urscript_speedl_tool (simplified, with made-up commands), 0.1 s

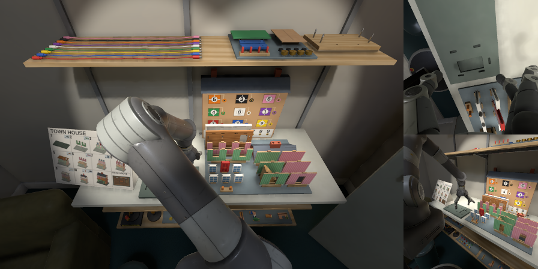R -71 792 545, 1 100 -2, 27 1 96, 122, tips 0 -76 176, 30 119 162, 0 69 178, -30 125 157. Base. Camera 890, 0 70 72, 100 0 0

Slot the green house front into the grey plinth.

speedl(in_tool([-0.020, 0.009, -0.067, 0.09, -0.05, 0.63]), a=5)
rq_move(78)
set_thumb([0.000, 0.021, 0.000])
set_index([0.000, 0.000, 0.000])
set_middle([0.000, -0.031, 0.002])
set_ring([0.000, 0.000, 0.000])
set_base([0.000, 0.000, 0.00])
